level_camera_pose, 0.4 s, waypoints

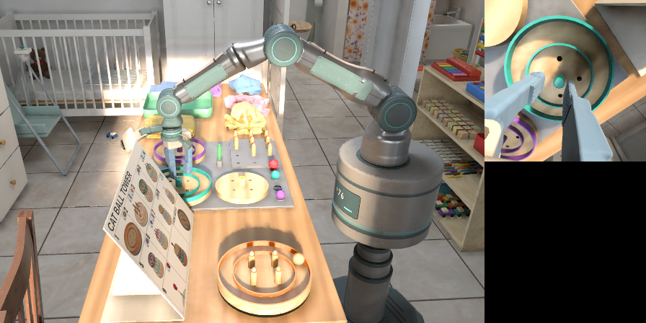R -215 750 1313, 0 100 0, -85 0 -53, 36. Base. Camera 823, 0 47 88, 100 -1 0
R446688578500600500415500447036 B500500500

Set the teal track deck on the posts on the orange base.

R447694578501600500416501446029
